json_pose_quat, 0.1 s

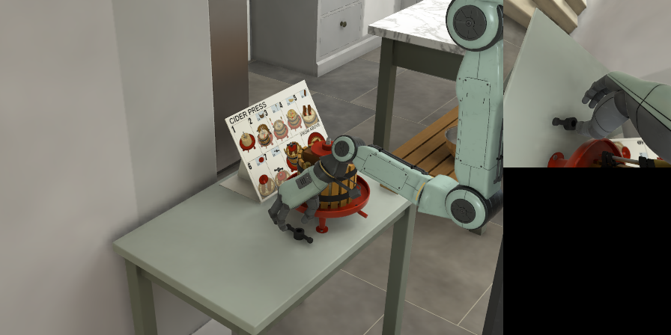R 490 38 65, 26 -18 -95, 57 82 0, 43, tips 19 25 149, 31 87 150, 8 88 149, -14 48 80. Base. Camera -346 1256 1072, 54 -68 -49, -79 -62 -2
{"arm": {"position": [0.490, 0.038, 0.065], "rotation": [0.151, 0.298, 0.942, -0.047], "gripper": 0.043, "thumb": [0.019, 0.025, 0.149], "index": [0.031, 0.087, 0.150], "middle": [0.008, 0.088, 0.149], "ring": [-0.014, 0.048, 0.080]}, "base": [0.000, 0.000, 0.000]}

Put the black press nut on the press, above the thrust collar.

{"arm": {"position": [0.490, 0.036, 0.063], "thumb": [0.019, 0.025, 0.148]}}
